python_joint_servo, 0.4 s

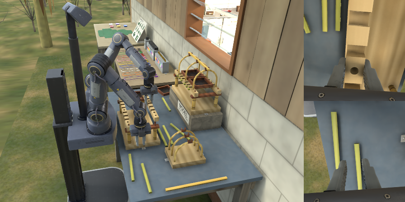R joints 10 5 -23 130 -24 37 -103, 276 -362 166, 0 1 -100, 100 0 0, 26. L joints -18 39 20 100 -35 60 -32, 411 3 210, 0 1 -100, -100 0 0, 28. Torso joints 572. Base. Camera 53 -1481 1093, 22 84 -50, 97 -24 1
right.servo_j([0.166, 0.089, -0.394, 2.265, -0.424, 0.650, -1.805])
right.gripper.move(0.026)
left.servo_j([-0.310, 0.687, 0.358, 1.751, -0.603, 1.045, -0.563])
left.gripper.move(0.028)
torso.move(0.572)
base.move(0.000, 0.000, 0.000)

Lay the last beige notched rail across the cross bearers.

right.servo_j([0.420, 0.373, -0.392, 2.153, -0.269, 0.404, -2.106])
left.servo_j([-0.311, 0.688, 0.357, 1.754, -0.604, 1.040, -0.561])
left.gripper.move(0.000)
